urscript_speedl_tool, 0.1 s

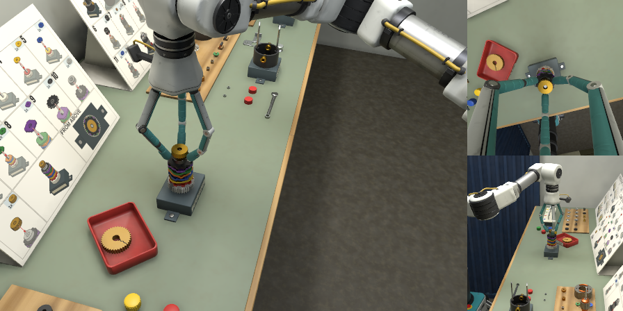R -70 517 560, 0 100 0, 87 0 49, 33, tips 0 -23 199, 20 12 199, -20 11 199. Base. Camera 643, 4 68 73, 100 -5 0

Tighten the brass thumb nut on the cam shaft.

speedl(in_tool([0.000, 0.000, 0.000, 0.00, 0.00, 0.41]), a=5)
rq_move(218)
set_thumb([0.000, 0.000, 0.000])
set_index([-0.009, -0.006, 0.000])
set_middle([0.000, 0.000, 0.000])
set_base([0.000, 0.000, 0.00])
